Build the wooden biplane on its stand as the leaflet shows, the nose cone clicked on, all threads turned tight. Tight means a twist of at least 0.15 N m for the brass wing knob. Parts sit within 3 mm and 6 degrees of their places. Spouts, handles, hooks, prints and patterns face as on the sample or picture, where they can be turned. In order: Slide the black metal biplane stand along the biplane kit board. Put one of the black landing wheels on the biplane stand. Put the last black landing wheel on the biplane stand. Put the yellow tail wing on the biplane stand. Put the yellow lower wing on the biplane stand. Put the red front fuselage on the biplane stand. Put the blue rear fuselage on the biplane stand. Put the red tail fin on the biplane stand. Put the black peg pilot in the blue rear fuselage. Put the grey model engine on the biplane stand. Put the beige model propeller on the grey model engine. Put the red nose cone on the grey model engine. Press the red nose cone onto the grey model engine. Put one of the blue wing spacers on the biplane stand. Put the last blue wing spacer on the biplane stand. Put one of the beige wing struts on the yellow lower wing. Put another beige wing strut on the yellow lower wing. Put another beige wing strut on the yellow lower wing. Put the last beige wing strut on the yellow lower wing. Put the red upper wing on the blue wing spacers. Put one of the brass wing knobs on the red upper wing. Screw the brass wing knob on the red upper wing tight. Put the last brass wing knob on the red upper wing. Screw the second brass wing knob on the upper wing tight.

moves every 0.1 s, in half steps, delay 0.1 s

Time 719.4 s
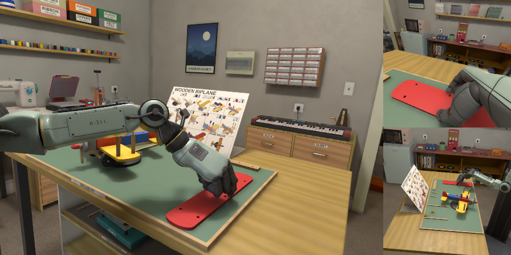C513 R523576399529588537580499440031t521522649i520593650m508553589r486548579e400531362

Rt502538489i505461488m500500496
Rm500500496r500500497
Rm500500496r500500497
Rm500500496r500500497
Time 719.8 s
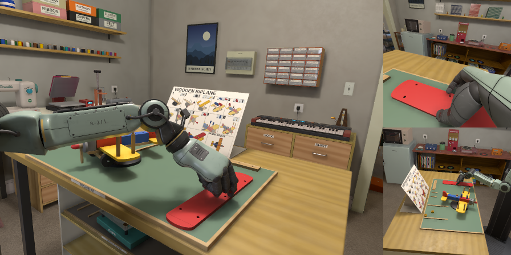C513 R524576399529588537580499440032t520522649i519592650m508553584r486549574e400531362

Rm500500496r500501497
R498506500m500500496r500501497
R498494500
R496478501m500501497r500501497
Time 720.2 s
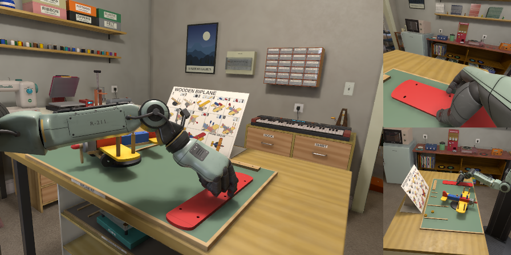C513 R524576399529588537580499440032t520522649i519591650m508553579r486549571e400531362

R486454508500496500500
R471438515500488500500
R453434522500480502500r500501499
R441436530500476502500
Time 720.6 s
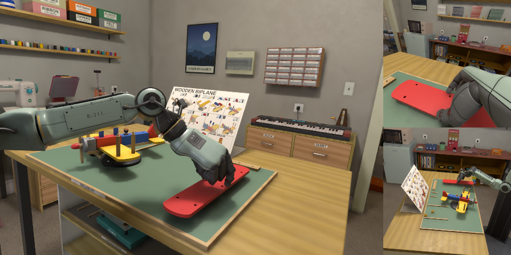C513 R519566402527588538584499445032t520522649i519591650m508554576r486551568e396532361

R436442535500472502500
R434446536501470504500
R432450536501470504500
R430454538501468504500
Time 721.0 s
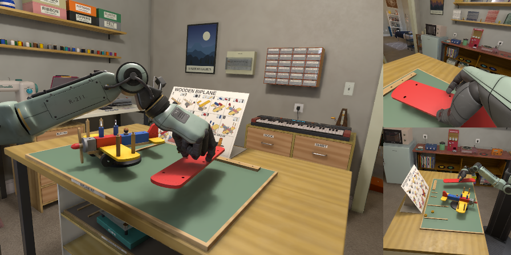C513 R504553409517589543593500463032t520521649i519591650m508554576r486551568e390532358

R429458540501468504500
R431458540500468502500
R429462540500466502500
R429464542501466504500
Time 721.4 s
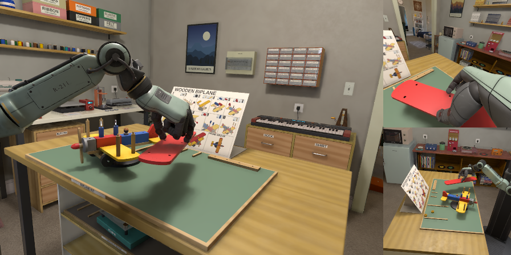C513 R490545417506589545599501483032t520521649i519591650m508554576r486551568e386532357

R429464542501466504500
R429468542502466502500
R427470541502464502500
R427472543502464502500
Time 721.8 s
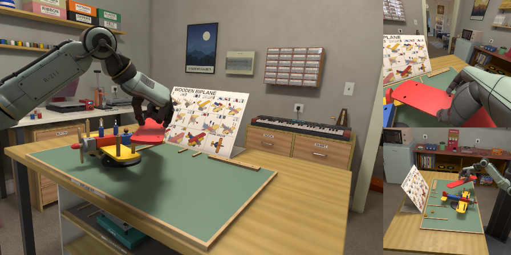C513 R471537427492589544599503512032t520521649i519591650m508554576r486551568e384532355

R429476544502466502500
R429478544502464500500
R426480545502464500500
R426486545504464501500
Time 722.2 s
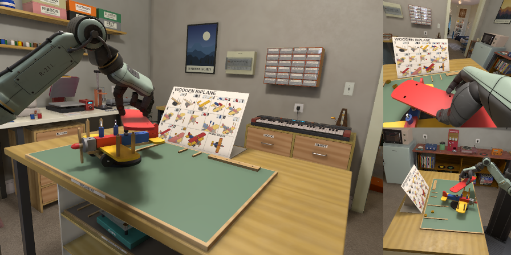C513 R455532437481589541593503538032t520522649i519591650m508554576r486551568e384532355

R428492546504464499500
R429498544504466499500
R440510538506472499500
R454520528504478499500
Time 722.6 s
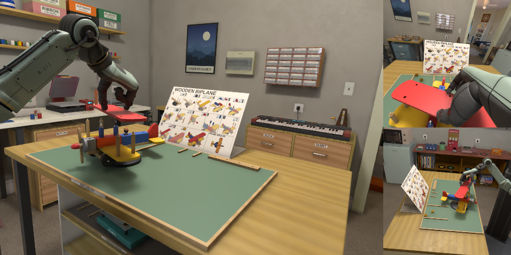C513 R439531446472589537580500560032t520521649i519591650m508554576r486551568e383532354

R473522515502486500500
R491520506
R500514502
R500508500502500500500
